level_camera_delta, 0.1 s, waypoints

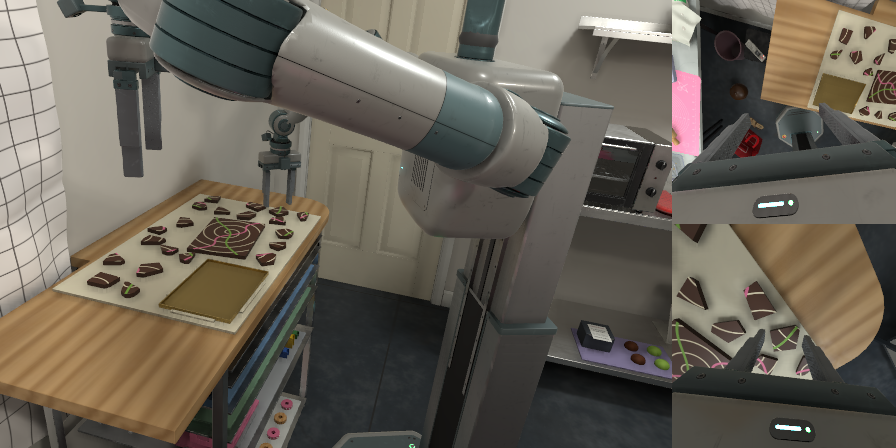R -134 587 1490, 0 100 -1, 86 0 51, 70. L -265 222 708, 0 100 0, -14 0 99, 128. Base. Camera 634, 4 40 92, 100 -10 0

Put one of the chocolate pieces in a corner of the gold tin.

R501514501500500500500 L500500500500500500500 B500500500
